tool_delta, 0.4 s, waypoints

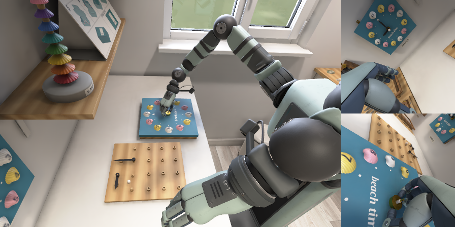R 26 637 696, 0 100 -5, -56 -4 -82, 16, tips 14 19 90, 14 59 91, 5 36 62, -8 34 55. L 65 338 124, 0 100 0, 98 0 19, 81, tips 13 10 103, 18 -89 104, 3 -89 105, -11 -90 102. Base. Camera 672, 4 67 74, 100 -7 0

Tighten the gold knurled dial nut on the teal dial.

R502501500500501402500t500500500i500500500m500500499r500500500 L500500500 B500500500
